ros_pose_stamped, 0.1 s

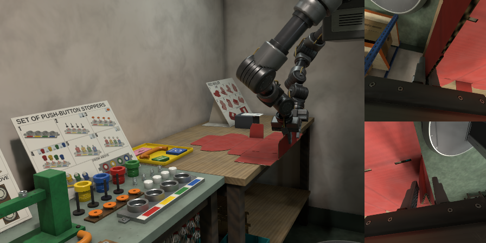R 295 -130 780, 0 43 -90, -100 0 0, 30. L 289 -16 782, 0 -50 -87, 100 0 0, 3. Base. Camera -69 1464 1160, 51 -84 -18, -86 -51 -5
right_pose: {position: {x: 0.2950, y: -0.1304, z: 0.7805}, orientation: {x: -0.689, y: 0.690, z: 0.156, w: 0.155}}
right_gripper: {position: 0.0303}
left_pose: {position: {x: 0.2892, y: -0.0161, z: 0.7818}, orientation: {x: 0.684, y: 0.682, z: -0.183, w: 0.182}}
left_gripper: {position: 0.0026}
base: {forward: 0.0000, left: 0.0000, turn_left: 0.000}

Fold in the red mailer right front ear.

right_pose: {position: {x: 0.2942, y: -0.1000, z: 0.7792}, orientation: {x: -0.687, y: 0.688, z: 0.164, w: 0.164}}
left_pose: {position: {x: 0.2896, y: -0.0162, z: 0.7816}, orientation: {x: 0.684, y: 0.682, z: -0.186, w: 0.181}}
left_gripper: {position: 0.0000}
